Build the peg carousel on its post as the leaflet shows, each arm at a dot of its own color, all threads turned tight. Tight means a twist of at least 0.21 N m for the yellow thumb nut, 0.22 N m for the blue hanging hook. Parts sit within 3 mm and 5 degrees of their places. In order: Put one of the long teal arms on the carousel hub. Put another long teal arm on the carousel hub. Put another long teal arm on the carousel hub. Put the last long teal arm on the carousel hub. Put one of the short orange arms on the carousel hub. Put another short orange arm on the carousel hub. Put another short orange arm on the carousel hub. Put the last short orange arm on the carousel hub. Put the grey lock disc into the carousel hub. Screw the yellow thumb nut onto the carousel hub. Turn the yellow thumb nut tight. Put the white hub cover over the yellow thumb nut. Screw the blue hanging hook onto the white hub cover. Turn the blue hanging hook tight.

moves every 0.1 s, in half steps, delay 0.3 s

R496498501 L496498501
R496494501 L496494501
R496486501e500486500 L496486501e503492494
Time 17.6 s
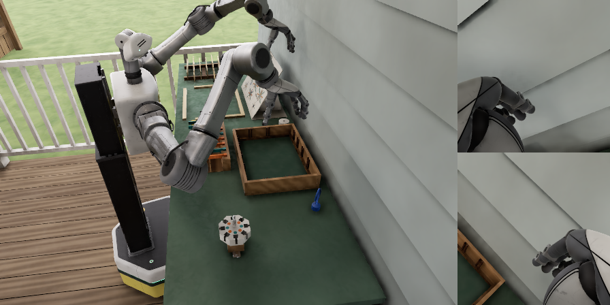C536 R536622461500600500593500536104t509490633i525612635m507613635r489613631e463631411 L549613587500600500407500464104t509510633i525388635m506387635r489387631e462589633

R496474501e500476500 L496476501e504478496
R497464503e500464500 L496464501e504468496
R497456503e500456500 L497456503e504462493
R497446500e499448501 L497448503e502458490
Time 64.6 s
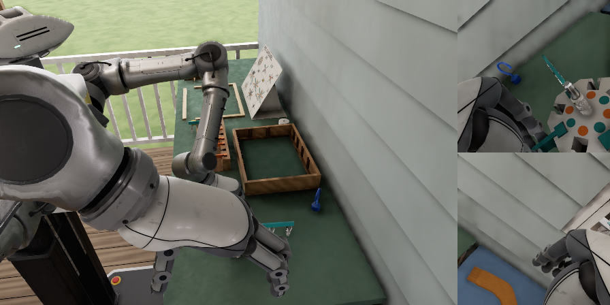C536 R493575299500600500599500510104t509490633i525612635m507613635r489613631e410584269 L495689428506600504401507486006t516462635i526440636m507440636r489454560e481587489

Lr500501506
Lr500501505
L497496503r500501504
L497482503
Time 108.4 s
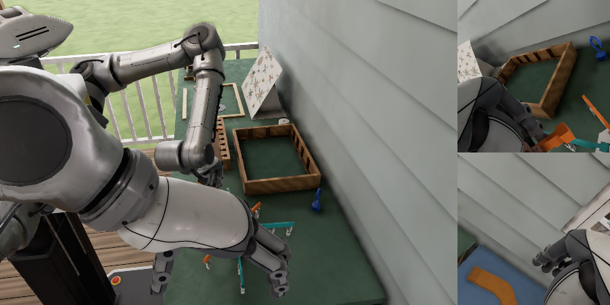C536 R493575299500600500599500510104t509490633i525612635m507613635r489613631e410584269 L481665425504600507440508420001t517460634i526443636m507442635r489454560e478570470

L497534503t501485495
L497518500t501485495
Lt501485495
Lt501485495
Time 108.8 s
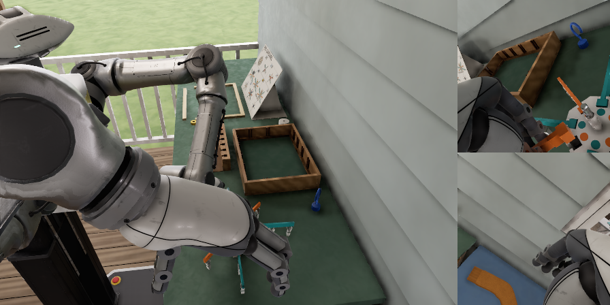C536 R493575299500600500599500510104t509490633i525612635m507613635r489613631e410584269 L482680421504600506438507422001t517460634i526443636m507442635r489454560e480582464

Lt501485495
Lt501485495
L498502504499502501500t501485495
L498506507t501485495
L498506507t501485495
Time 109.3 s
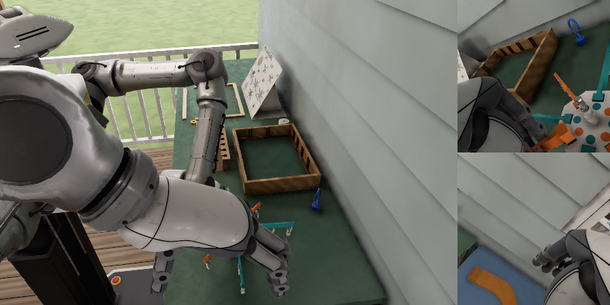C536 R493575299500600500599500510104t509490633i525612635m507613635r489613631e410584269 L482683421504600506438507422001t517460634i526443636m507442635r489454560e480584463

L498504504t501485495
L499504501t501485495
L499506501t501485495
L499506501t501485495
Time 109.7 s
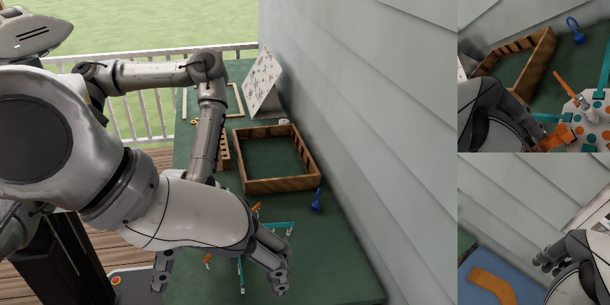C536 R493575299500600500599500510104t509490633i525612635m507613635r489613631e410584269 L482684422503600505438506422001t517460634i526443636m507442635r489454560e480584464

L499508501t501485495
L497508503t501485495
L497510503t501485495
L497510503t501485495
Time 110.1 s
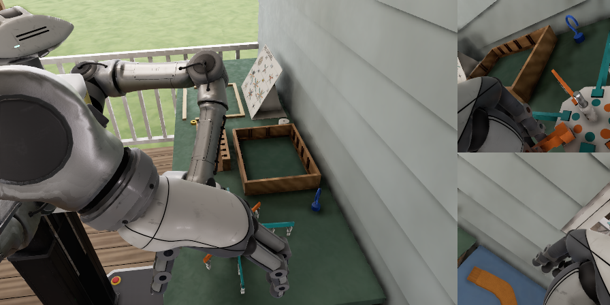C536 R493575299500600500599500510104t509490633i525612635m507613635r489613631e410584269 L482685422503600505438506422001t517460634i526443636m507442635r489454560e480585464

L497508500t501485495
L497508500t501485495
L499508501t501485495
L497504503t501485495
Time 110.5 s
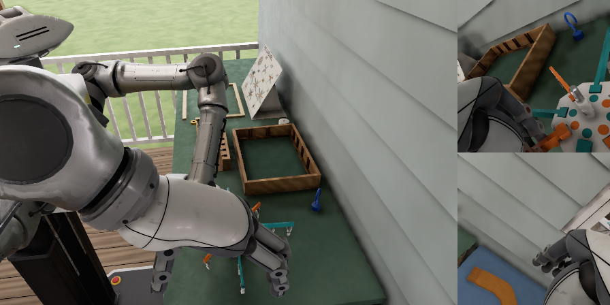C536 R493575299500600500599500510104t509490633i525612635m507613635r489613631e410584269 L482688422503600505438506422001t517460634i526443636m507442635r489454560e480587463

L497500503t501485495
Lt501485495
Lt501485495
Lt501487496i498508498m500505498
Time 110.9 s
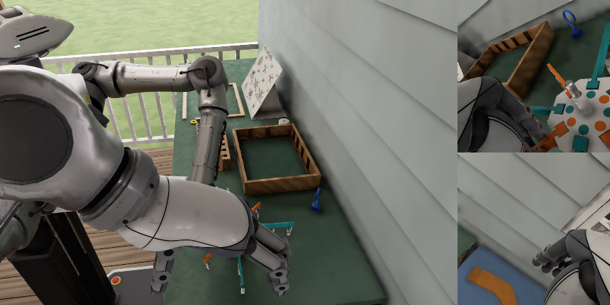C536 R493575299500600500599500510104t509490633i525612635m507613635r489613631e410584269 L482690422503600505438506422001t517460634i526443636m507442635r489454560e480589463

Lt500495498i499503499m500502499
Lt500501500i500500499m499500500
Li500499500m500499500
Li500499500
Lt500501500i500499500m500499500
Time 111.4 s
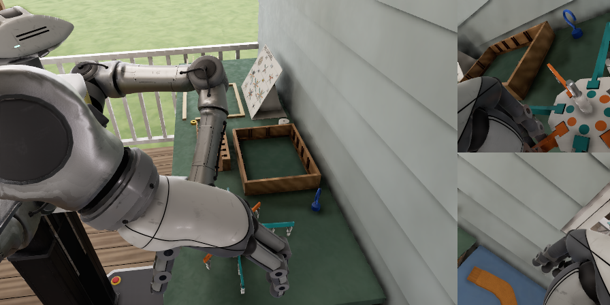C536 R493575299500600500599500510104t509490633i525612635m507613635r489613631e410584269 L482690422503600505438506422003t517461635i527442636m507442636r489454560e481589463

Lt500502500i500498500m500498500
Lt499506499i500493499m500494499r500501502
Lt499505500i499492500m500493500r500501506
Lt500502500i499494500m500495500r500501506
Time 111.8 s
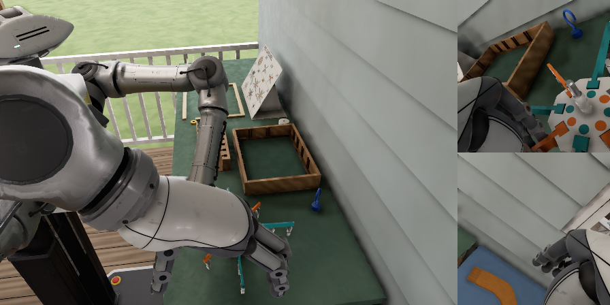C536 R493575299500600500599500510104t509490633i525612635m507613635r489613631e410584269 L482690422503600505438506422006t516462635i527440636m507440636r489454560e480589463

L499498501r500501506
L499486501r500501505
L499468501r500501504
L497446506499498501500
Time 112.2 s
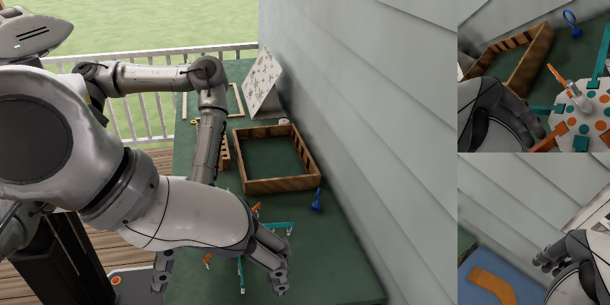C536 R493575299500600500599500510104t509490633i525612635m507613635r489613631e410584269 L482690422503600505438506422018t516467634i526433636m507433635r489455566e480589463

L495428510499496501500
L496422537500490500500
L495426568501486499500
L493448595500484500500
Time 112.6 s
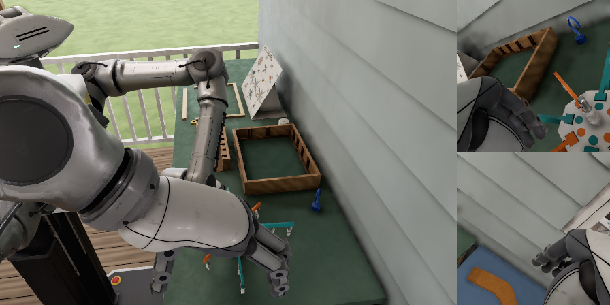C536 R493575299500600500599500510104t509490633i525612635m507613635r489613631e410584269 L482681422503600505438505421017t516466634i526432636m507433635r489456571e480584465

L491472613501482501500
L490490621501480501500
L492498623503480500500
L490500621503482500500
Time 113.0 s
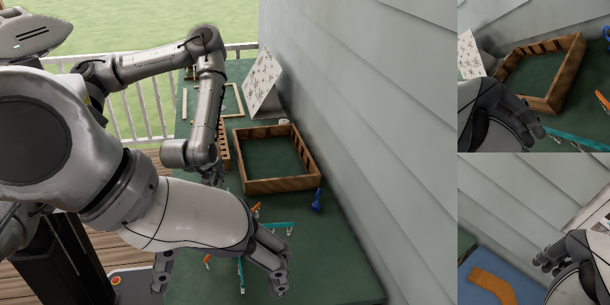C536 R493575299500600500599500510104t509490633i525612635m507613635r489613631e410584269 L481667438503600504447505415017t516466634i526432636m507433635r489456571e479572479

L489500623501482501500
L489500623500482500500e461486599
L490500621501482499500
L490498621503480500500
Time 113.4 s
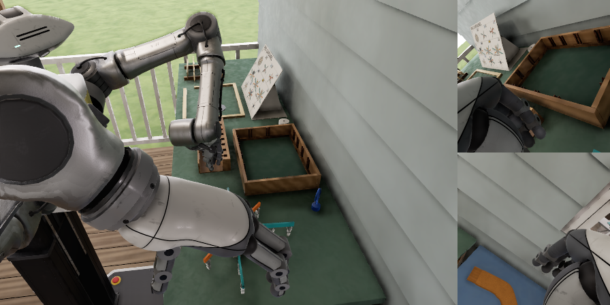C536 R493575299500600500599500510104t509490633i525612635m507613635r489613631e410585269 L479667464502600505459506409017t516466634i526432636m507433635r489456571e476568502

L490500621503480500500
L490500621503482500500
L489500620503482500500
L491500619501482499500e424492580
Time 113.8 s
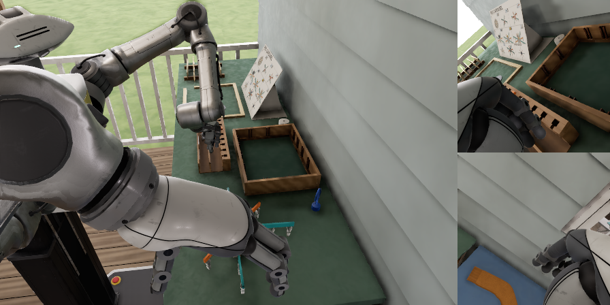C536 R493575299500600500599500510104t509490633i525612635m507613635r489613631e410585269 L478667491502600505472506404017t516466634i526432636m507433635r489456571e465565526

L492498620501482499500e420492572
L492498620501482501500e419496565
L490500621503482500500e417502561
L489500620501482499500e421502550
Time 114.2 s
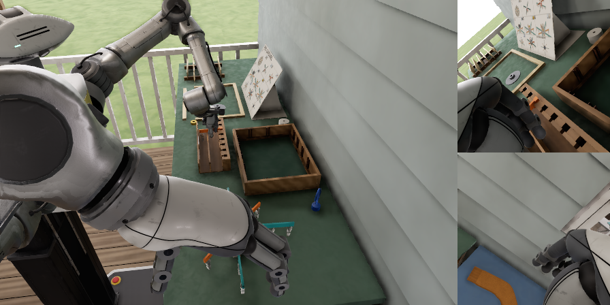C536 R493575299500600500599500510104t509490633i525612635m507613635r489613631e410585269 L476667517501600506486506401017t516466634i526432636m507433635r489456571e448564546

L491504619501482499500e429508542
L494524610501482499500e445532538
L493550597503484500500e469540529
L495574568501488499500
